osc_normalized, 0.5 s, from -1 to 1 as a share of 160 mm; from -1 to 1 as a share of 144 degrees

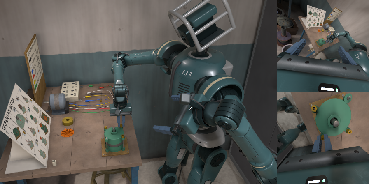R 360 -144 112, 0 0 -100, 98 -21 0, 11. L 346 343 505, 39 -81 -43, -72 -56 40, 110. Base. Camera 653 940 973, -29 -81 -51, -94 34 0

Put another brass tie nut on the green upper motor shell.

[-0.006, -0.001, -0.002, 0.001, -0.003, -0.406, 0.87, 0.000, 0.000, 0.000, 0.000, 0.000, 0.000, -1.00, 0.000, 0.000, 0.000]
